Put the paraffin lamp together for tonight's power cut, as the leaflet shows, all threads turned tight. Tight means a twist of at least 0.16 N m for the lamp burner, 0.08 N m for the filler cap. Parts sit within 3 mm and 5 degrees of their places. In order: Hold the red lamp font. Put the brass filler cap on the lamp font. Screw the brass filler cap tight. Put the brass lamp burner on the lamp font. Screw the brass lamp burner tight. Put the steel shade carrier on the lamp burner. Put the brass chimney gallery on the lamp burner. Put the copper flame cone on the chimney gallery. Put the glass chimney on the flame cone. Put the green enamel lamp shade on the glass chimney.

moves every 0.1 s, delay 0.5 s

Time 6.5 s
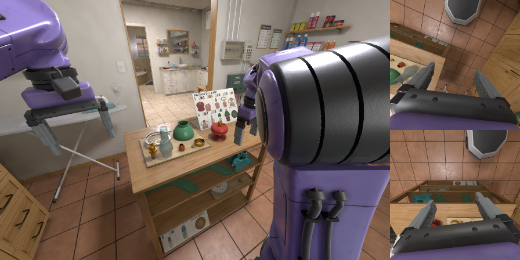C530 R548572360500600500422500437094e526509279 L435546317500600500422500437094e439523239 E461531

hold
R500498500 L500498500
R500493500e500493500 L500493500e500493500
R500486500e500486500 L500486500e500485500
R500478500e500477500 L500478500e500477500
R500471499e500474500 L500470499e500475502
R500466499e501472499 L500466499e501476504
R500467500e501472499 L500467500e501476504
R500470500e501472500 L500471500e500474502
R500473500e500472500 L500473500e500473500
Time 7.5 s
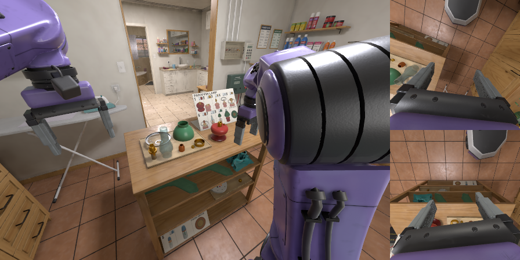C530 R548572360500600500422500437094e526508279 L435546317500600500422500437094e439522239 E461531

R500473500e500473500 L500473500e500473500
R500473500e500473500 L500473500e500473500
R500473499e500473500 L500473500e500473500
R500473500e500473500 L500473500e500473500
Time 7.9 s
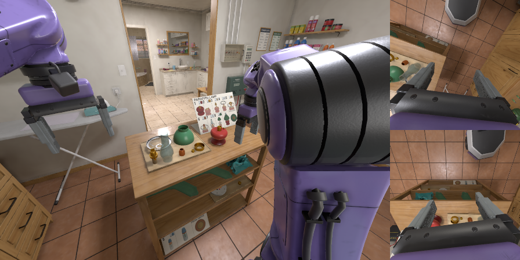C530 R548571360500600500422500437094e526508279 L435544317500600500422500437094e440523240 E461531

R500473500e500473500 L500473500e500473500
R500473500e500473500 L500473500e500473500
R500474500e500473500 L500474500e500472499
R500476499e499473500 L500476500e500471498
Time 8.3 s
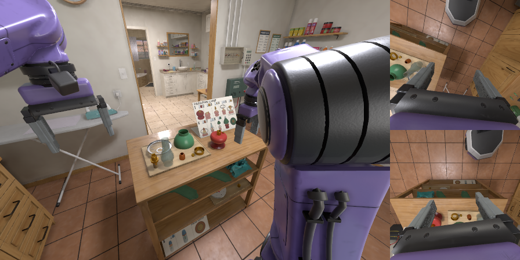C530 R548571360500600500422500437094e527508279 L435544317500600500422500437094e440523240 E461531

R500481500e498474501 L500480500e499470495
R500488499e499482501 L500488500e499479496
hold
hold
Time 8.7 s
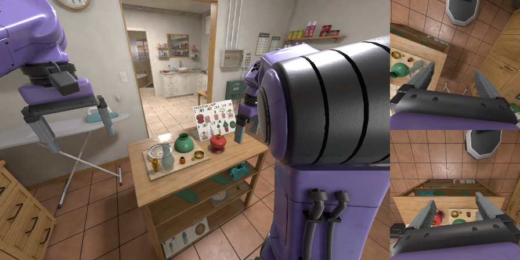C530 R548571360500600500422500437094e527508279 L435545317500600500422500437094e440523240 E461531

hold
hold
L500499499e495501500
R500499500 Le491502500
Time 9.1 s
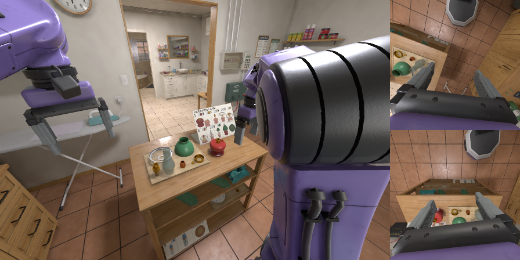C530 R548573360500600500422500437094e526509279 L435547317500600500422500437094e439523239 E461530

Le488503501
hold
hold
hold
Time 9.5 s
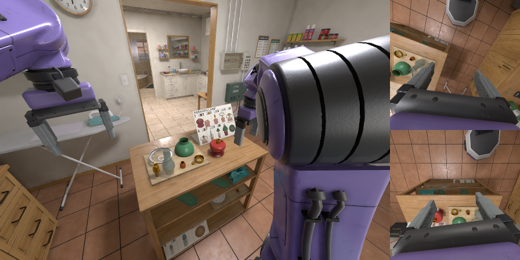C530 R548573360500600500422500437094e526509279 L435547317500600500422500437094e439523239 E461531

hold
hold
B500500496
B500500490
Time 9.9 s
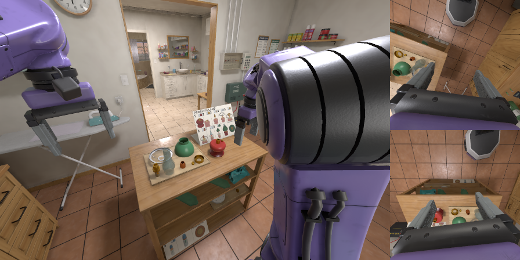C530 R548572360500600500422500437094e526509279 L435546317500600500422500437094e436524239 E461531

B500500481
B500500472
R502500500 L502499501 B500500463
B500500455
B500500448
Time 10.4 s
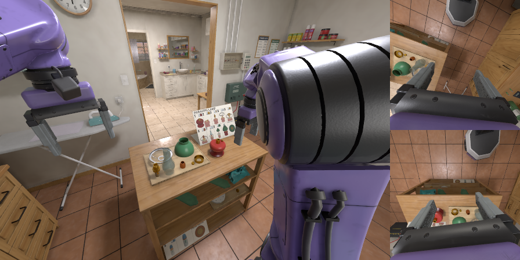C530 R548572360500600500422500437094e527509279 L435546317500600500422500437094e436524240 E461531

L501500500 B500500441
R501500499 B500500435
B500500429
B500500424
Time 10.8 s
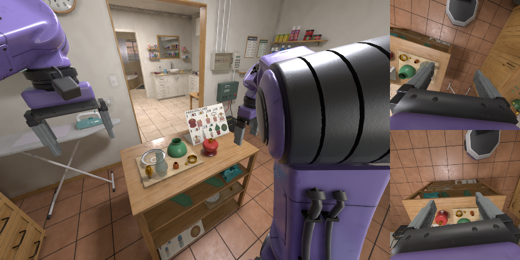C530 R548572360500600500422500437094e527509279 L435546317500600500422500437094e437524241 E461531

B500500420
L501499500 B500500417
B500500414
R501499499 B500500411
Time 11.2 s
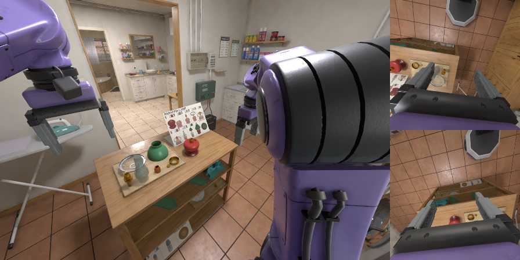C530 R549572360500600500422500437094e528509278 L435546317500600500422500437094e437524241 E461531

B500500410
B500500410
B500500410
B500500411
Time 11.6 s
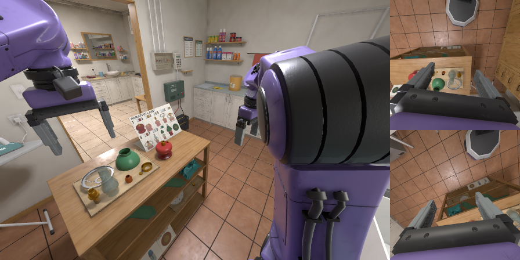C530 R549572360500600500422500437094e528509278 L435546317500600500422500437094e437524242 E461531

L500500499 B500500414
B500500418
B500500422
R499500500 B500500426
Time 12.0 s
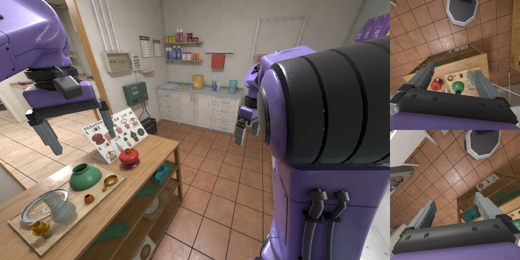C530 R549572359500600500422500437094e528509278 L435546317500600500422500437094e437524242 E461531

B500500431
B500500437
B500500444
L499500499 B500500452
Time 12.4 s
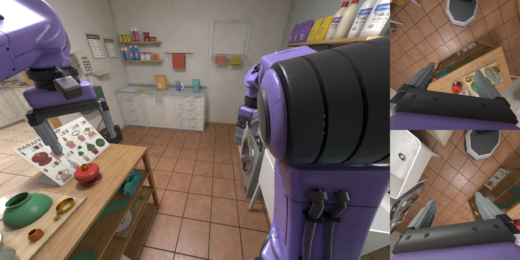C530 R549572359500600500422500437094e528509278 L435546317500600500422500437094e437524241 E461531

R499499499 B500500460
R498499499 B500500468
B500500475
L498500499 B500500484
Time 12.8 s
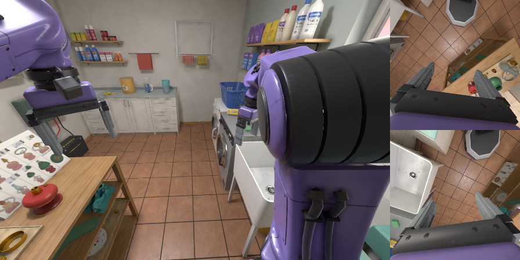C530 R549572360500600500422500437094e527509279 L435546317500600500422500437094e437524241 E461531

R498500500
B505500501
B514500506
B525500511
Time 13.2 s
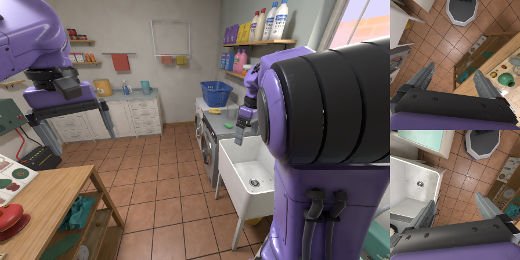C530 R548572360500600500422500437094e527509279 L435546317500600500422500437094e436524240 E461531

B536500516
B546501520
R496501504 B555501524
B561502526
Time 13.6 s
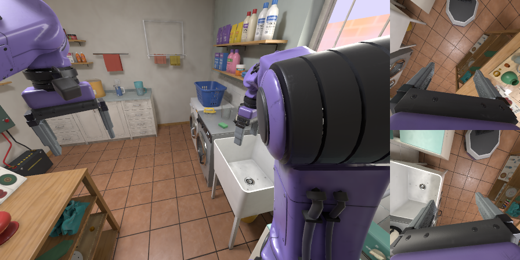C530 R548572360500600500422500437094e525510281 L435546317500600500422500437094e435524241 E461531

B567502528
L498500499 B571502529
B573502529
B573502530
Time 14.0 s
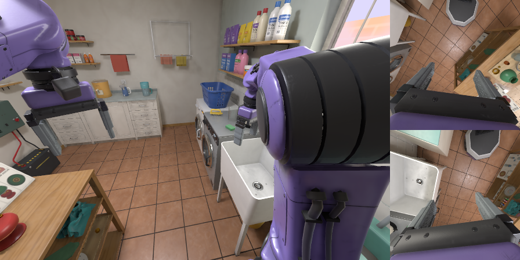C530 R548572360500600500422500437094e523509282 L435546317500600500422500437094e433524241 E461531

B572502530
B568502528
B562502526
B555501523
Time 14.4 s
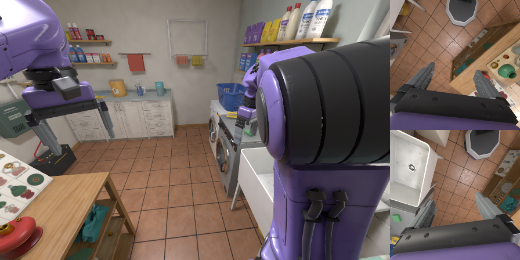C530 R548572360500600500422500437094e523510282 L435546317500600500422500437094e433524241 E461531

B547501519
B537501515
L503498498 B527501511
R503499497 B515500505
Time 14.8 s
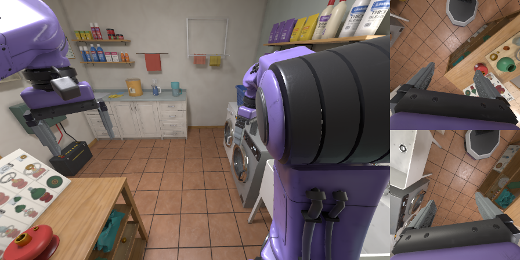C530 R548572360500600500422500437094e526509278 L435546316500600500422500437094e436524238 E461531

hold
hold
hold
hold
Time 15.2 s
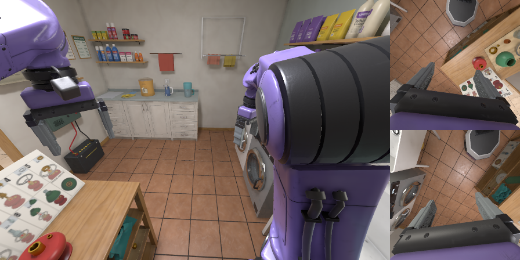C530 R548573360500600500422500437094e526509279 L435547316500600500422500437094e436524239 E461531

hold
hold
hold
hold
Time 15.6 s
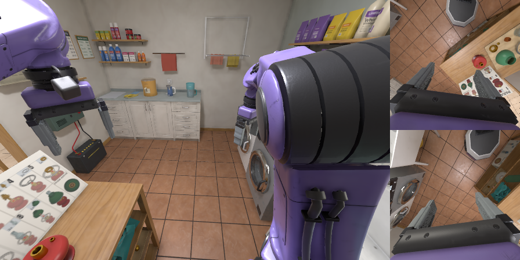C530 R548572360500600500422500437094e526509279 L435546317500600500422500437094e436524239 E461531

hold
E505501
E521503
E548508
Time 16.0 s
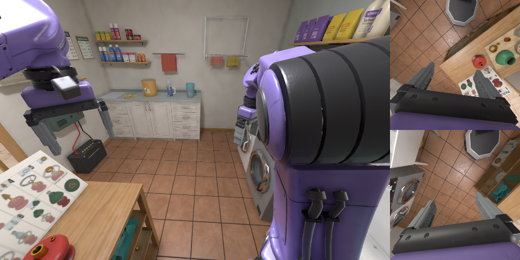C530 R548572360500600500422500437094e527509279 L435546317500600500422500437094e437524239 E461531

E579513
E610518
E637522
E657525
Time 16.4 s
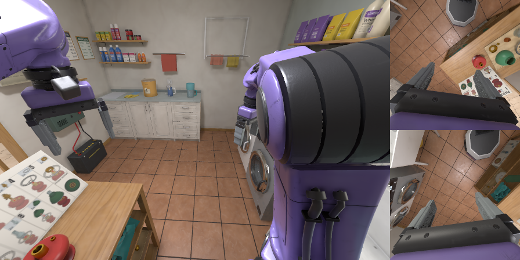C530 R549572359500600500422500438094e526509279 L436546317500600500422500438094e436524240 E461531

E670527
E673528
E669527
E656525
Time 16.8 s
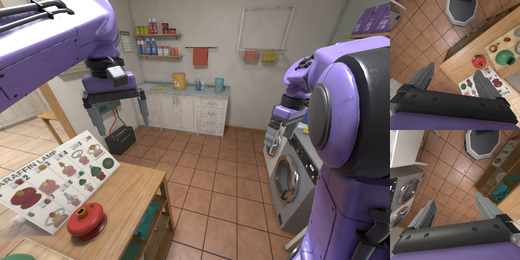C533 R588571338500600500406500465094e541508268 L466545333500600500406500465094e443523259 E480534

E635522
E608517
E575512
hold
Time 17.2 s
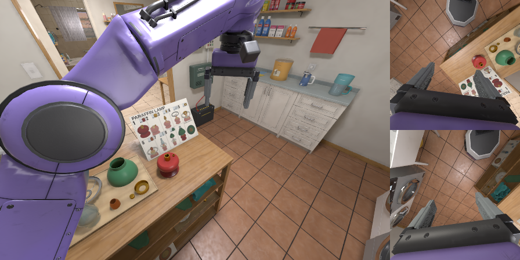C539 R636569258500600500405500533094e556506234 L540543331500600500405500532094e475521289 E519540

hold
hold
hold
hold
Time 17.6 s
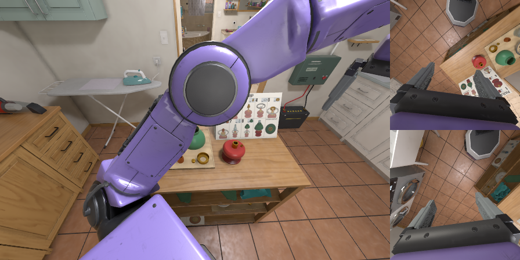C544 R631567183500600500437500577094e550504205 L587541296500600500437500577094e510519294 E551545

hold
hold
R499504508499503502500 L496507504500501500500
R497508517498506504500 L491515509500502500500
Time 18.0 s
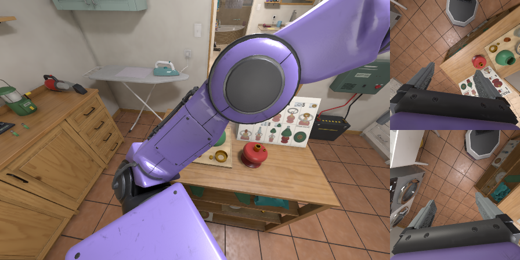C545 R625567170500600500445500583094e547504200 L593541287500600500445500583094e516519293 E557546

R495515533496511507500 L483528518500504500500
R492519546494515510460 L477537526500505500460
R490524557494519513460 L471545531500506500460
R490527563494521515460 L469549533500506500460e461490538
R490529565495522516460e516512521 L469551532500507500482
R490529565496522516461e519510513 L469552531500507500500
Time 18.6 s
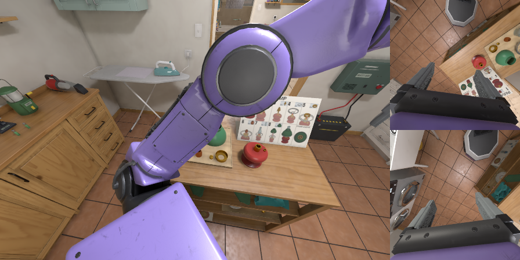C545 R624569175496600498450499586094e547505204 L591545289500600500446500584094e511516297 E557546

R490529566497522516500e522506501 L469552531500507500500
R490528567498522516500 L468551531500507500500
R489528568500523517500 L468551532500507500500
R490527569501523517500 L468551532500507501500
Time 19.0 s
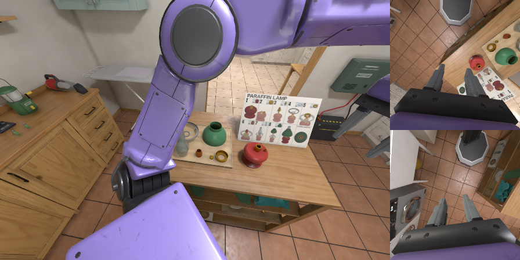C545 R621578194480598494471500596014e552510213 L581561299500600500452500588040e498511308 E557546

R490527569502523517500 L469552533500506501500e476515532
R491527570503523516500 L469552532500506501500e477518532
R490527570504523516500 L469552532500506500500e477520532
R489526570505523516500 L468552532500507500500e477521530
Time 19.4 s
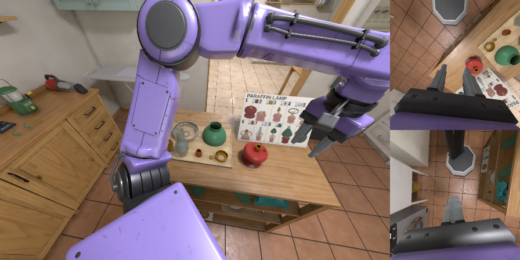C545 R618587216461592497495501600000e559513215 L571578310501600500460500592040e488513321 E557546

R486526569507523516500 L468551532500507500500e478523528
R485526569508523516500 L468552532500507500500e479525527
R482526569509523515500 L469551532500507500500e479526525
R481526569509523514500 L469551532500506500500e479527523
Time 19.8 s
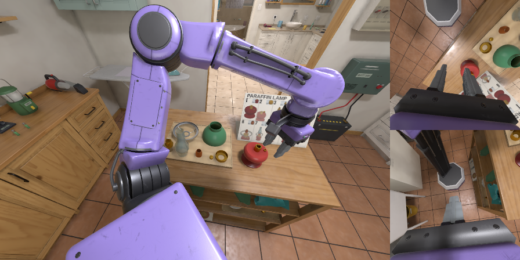C545 R614596239445583511521501598000e569518217 L561595321500600500466500594040e480518331 E557546

R479526568510523514500 L469552532501506500500e479529522
R478525568511524513500 L468552532501506500500e479531521
R477525567512524512500 L469552531501507500500e479532519
R477525566512524511500 L469551532500507500500e479532517
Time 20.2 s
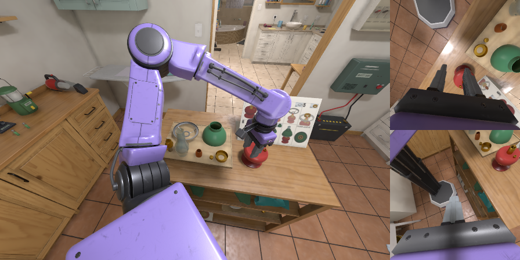C545 R610605261436570532545501589000e576525219 L550613332500600500474501597040e473527341 E557546

R478526566513523511500e510519508 L469551532500507500500e479533515
R479525566514523510500e512522508 L469551532500507500500e480533513
R480525566514523509500e511526510 L470550531501506500500e481532511
R481525565515524508500e508530514 L472546528501506501500e484529508
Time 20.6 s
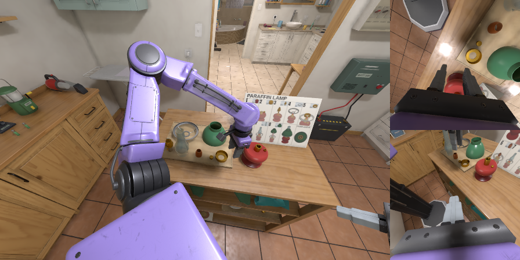C545 R602614284438556555566501575000e578530224 L540630342500600500481500598040e465537348 E557546

R481525564515524507500e512536513 L477537523
R481525563516524506500e514542512 L483527517501503500500
R483523560515523505500e516548509 L491515509
R485522554514521504500e514552508 L496506504
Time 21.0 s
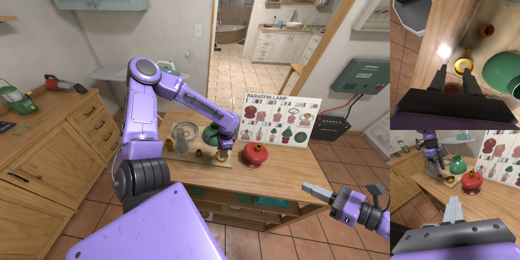C545 R594623306448539576583500556000e582538228 L530647353500600499489501599040e458548352 E557546

R489517542511517503500e511548506
R493512530508513502500e506536504
R497507517
hold
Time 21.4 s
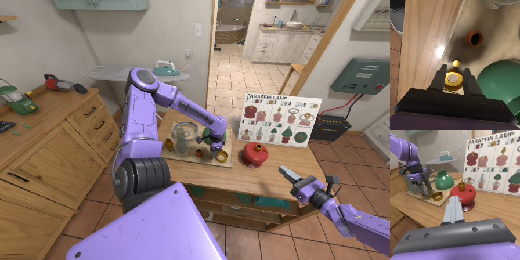C545 R587631327467520592594500533000e586551232 L524658359500600500493500600040e455554354 E557546

hold
hold
hold
R500503506e501509501 L501506500
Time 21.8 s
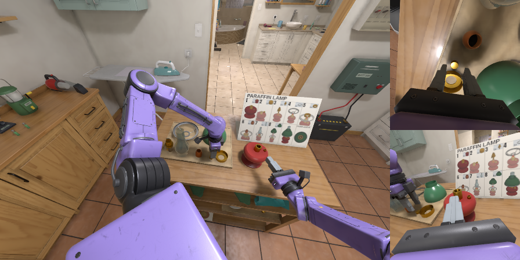C545 R584636339482509598598501518000e588564234 L523658360500600500494500600040e454555354 E557546

R500507513e502518501 L502511499
R499512518 L503516499
R500514518 L503517499500501500500
R499514513 L502516499
R500512507 L500514500
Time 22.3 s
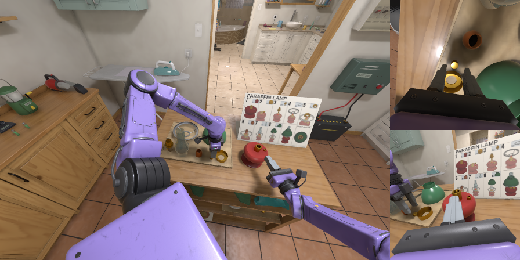C545 R584636340483509598599501517000e588565234 L523658360500600500493500600040e455555354 E557546

R500510503e501516500 L500508500500500500500
R500509500e503513497 L500504500
Re505511496
R500503499
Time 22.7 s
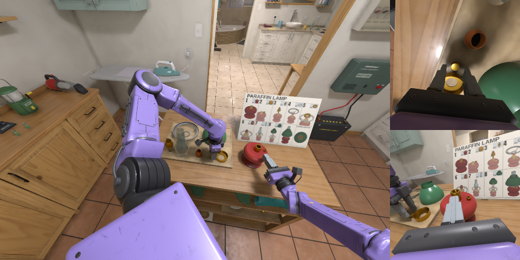C545 R584640345483509598599501517000e588572235 L524662359500600500494500600040e458555355 E557546

hold
L500500500500500500460
hold
R501502500500500500500
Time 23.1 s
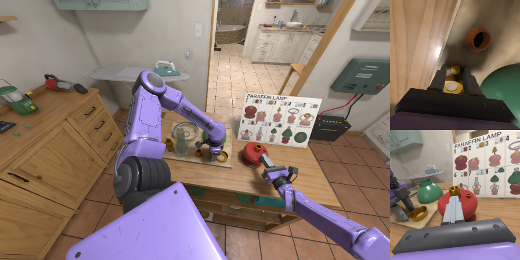C545 R584644347483509598599501517000e588578235 L524666359500600500494500600040e461556355 E557546

hold
L500498500
L500492500
L500485500
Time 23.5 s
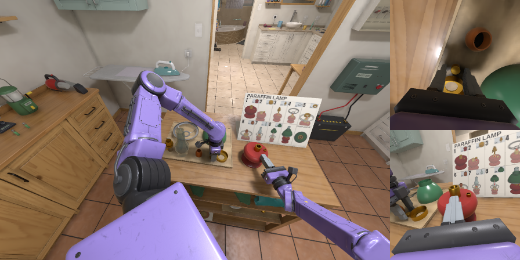C545 R584643347483509598599500517000e588578235 L524666359500600500494500600021e461556356 E557546

L501480500
L500479500e488496497
L500485500
hold
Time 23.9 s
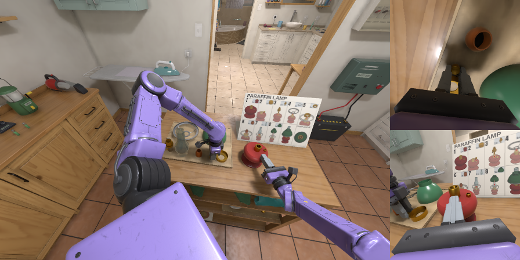C545 R584643347483508598599500517000e588578235 L524666359500600500494500600021e460556356 E557546

hold
hold
L508495500500495500500
L516489500500490500500
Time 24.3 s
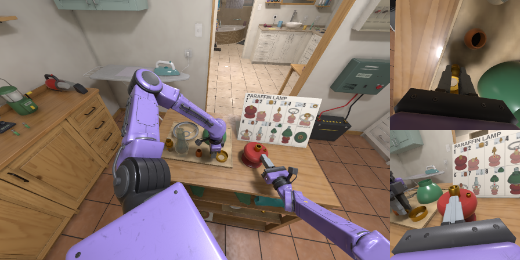C545 R584643347483508598599500517000e588578235 L524659359500600500494500600021e456554355 E557546

L530480500500481500500
L541472500500473500500
L551465499500467500500e544474492
L556461498500464500500
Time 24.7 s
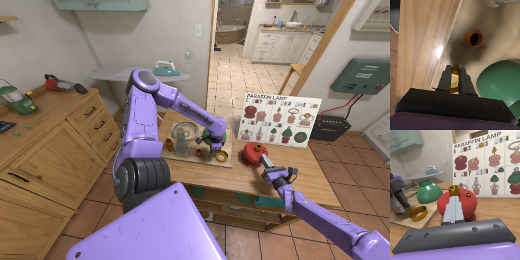C545 R584643347483508598599500517000e588578235 L524658359500600500493500600021e457554354 E557546

L559460498500462499500
L560459499500461499500
L561462499500460499500e550482480
L563465499500460499500e552488478
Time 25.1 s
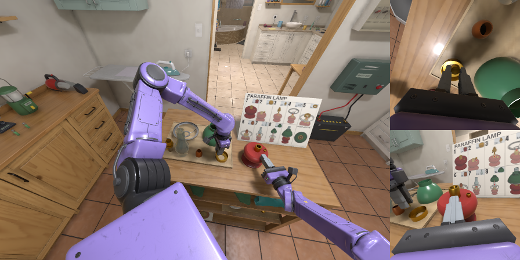C545 R584643347483508598599500517000e588578235 L536650359500600500467499594021e468547353 E557546

L565473499500459500500e556496477
L567482498500459500500e560504475
L567493498500460499500e560514475
L562502498500464499500e555522476
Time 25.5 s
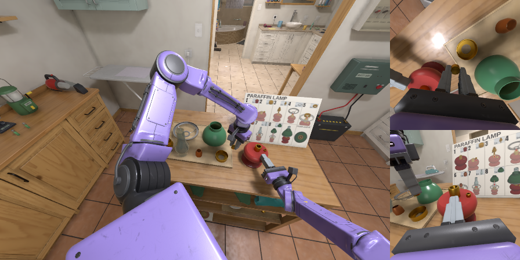C545 R584643347483508598599500517000e588578235 L555637359500600500429499571021e485539347 E557546

L550506499500471499500e544524480
L536507499500479499500e531522486
L520505501501488499500
hold
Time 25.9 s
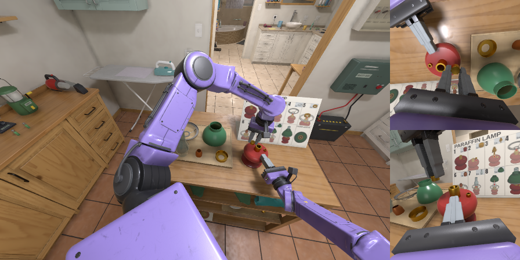C545 R584644347483508598599500517000e588578235 L577630358499600500405499531021e504539339 E557546

L502501502
L500501501
hold
hold
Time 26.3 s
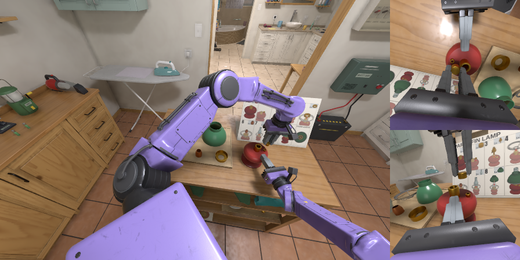C545 R584643347483508598599500517000e588578235 L591631358499600499400499503021e517547334 E557546

hold
hold
L500501502
hold
hold
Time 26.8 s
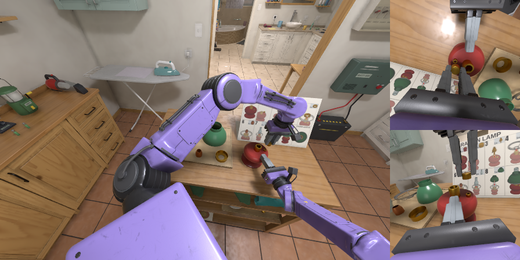C545 R584643347483508598599500517000e588578235 L592632358500600500400500502021e517547333 E557546

hold
L500500500
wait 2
L500504500502501502500
L500509499503503504500
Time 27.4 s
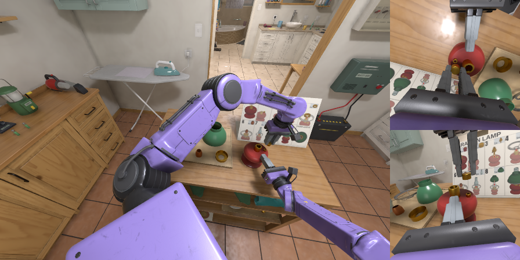C545 R584643347483508598599500517000e588578235 L592632358500600500400500502021e517547334 E557546

L500518499504503505500
L500525499
L500526500
L500522501
L500516501
L500513500
hold
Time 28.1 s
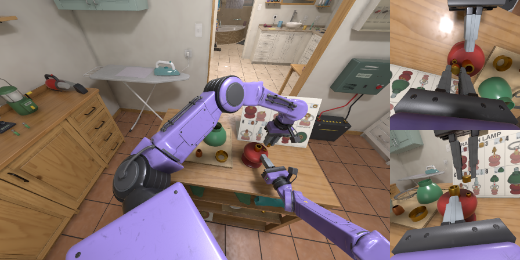C545 R584643347483508598599500517000e588578235 L592635358496600503400496504021e520550332 E557546

L500505500
hold
hold
hold
